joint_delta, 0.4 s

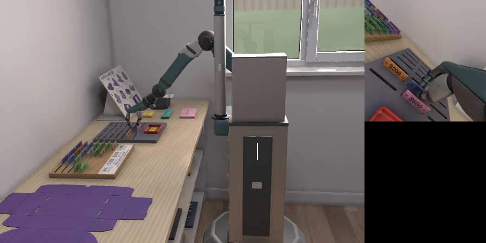R joints -89 38 103 -7 0, 55 641 47, 0 17 -98, 1 98 17, 10, tips 15 34 125, 24 59 126, 6 59 126. Torso joints 532. Base. Camera -1858 95 698, 94 14 -31, 13 -99 -4

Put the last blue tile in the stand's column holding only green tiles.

R500503500497500492t500506500i500494500m500494500
